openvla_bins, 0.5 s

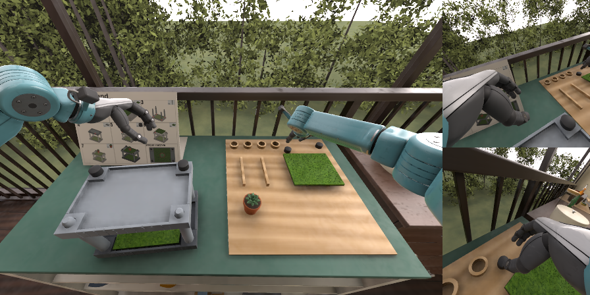R 313 -36 715, -13 43 89, 94 -23 26, 44, tips 15 17 124, 24 76 125, 7 76 125. L -204 -42 457, 50 62 60, 1 69 -72, 44, tips 15 -17 124, 24 -76 125, 6 -76 125. Base. Head 0 44. Camera 557, 0 -72 -69

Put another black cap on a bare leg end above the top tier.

128 128 128 128 128 128 116 128 128 128 128 128 128 128 128 128 128 128 128 128 128 128 117 128 128 128 128 128 128 128 128 128 127 129 128 128 128
